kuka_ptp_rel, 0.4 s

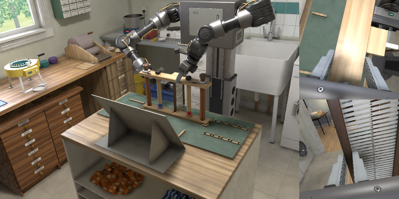R joints 61 39 -113 106 11 20 -130, 404 -16 130, -1 99 -16, 100 1 1, 15. L joints 107 25 -116 107 -37 12 -93, 510 48 245, 1 -50 -87, -100 -2 0, 56. Torso joints 880. Base. Camera 1664 754 826, -69 -56 -46, -59 80 -8

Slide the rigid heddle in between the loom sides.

R: PTP_REL {A1 0.56, A2 -0.79, A3 0.87, A4 -2.70, A5 -0.51, A6 1.92, A7 1.44}
R: GRIP(0.4)
L: GRIP(49.7)
